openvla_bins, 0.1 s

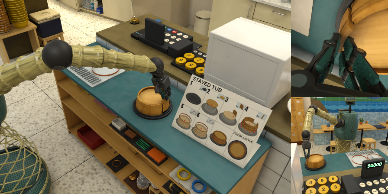R 114 -12 1512, 29 61 74, -81 -26 53, 10. Camera 1052, 0 -78 -62

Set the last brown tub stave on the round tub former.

127 131 131 128 128 128 0
